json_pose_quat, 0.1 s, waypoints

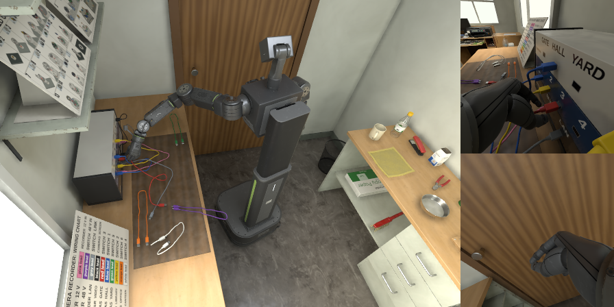R 500 -180 201, 56 74 -37, 76 -64 -11, 0, tips 10 37 104, 17 43 105, 5 36 58, -8 35 51, -18 33 46. L 276 733 126, 20 60 -78, 97 -24 6, 9, tips 13 -24 105, 13 -54 106, 5 -37 62, -8 -34 56, -18 -33 50. Base. Camera -759 769 1282, 53 -37 -76, -49 -87 8
{"right": {"position": [0.500, -0.180, 0.201], "rotation": [0.278, -0.765, -0.320, -0.486], "gripper": 0.000, "thumb": [0.010, 0.037, 0.104], "index": [0.017, 0.043, 0.105], "middle": [0.005, 0.036, 0.058], "ring": [-0.008, 0.035, 0.051], "little": [-0.018, 0.033, 0.046]}, "left": {"position": [0.276, 0.733, 0.126], "rotation": [0.181, -0.736, -0.589, -0.280], "gripper": 0.009, "thumb": [0.013, -0.024, 0.105], "index": [0.013, -0.054, 0.106], "middle": [0.005, -0.037, 0.062], "ring": [-0.008, -0.034, 0.056], "little": [-0.018, -0.033, 0.050]}, "base": [0.000, 0.000, 0.000]}

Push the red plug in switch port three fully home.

{"right": {"rotation": [0.277, -0.763, -0.319, -0.489], "thumb": [0.012, 0.039, 0.102], "index": [0.017, 0.040, 0.104], "little": [-0.018, 0.033, 0.047]}, "left": {"rotation": [0.182, -0.735, -0.591, -0.280], "gripper": 0.000, "thumb": [0.012, -0.031, 0.105], "index": [0.013, -0.047, 0.106], "middle": [0.006, -0.036, 0.061]}}
